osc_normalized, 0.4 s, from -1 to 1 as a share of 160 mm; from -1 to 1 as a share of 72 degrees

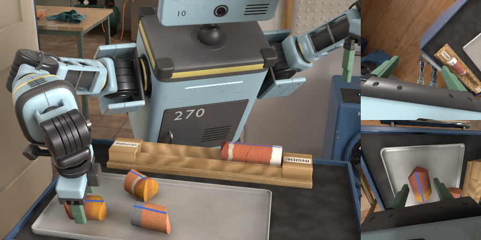R 519 -420 43, -36 14 -92, -86 35 39, 64. L 511 233 247, -1 0 -100, 0 -100 0, 110. Base. Camera 1418 -517 614, -87 29 -40, 32 95 0

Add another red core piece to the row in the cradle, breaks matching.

[-0.011, 0.002, -0.039, 0.000, 0.000, 0.000, 0.58, 0.000, 0.000, 0.000, 0.000, 0.000, 0.000, -1.00, 0.000, 0.000, 0.000]
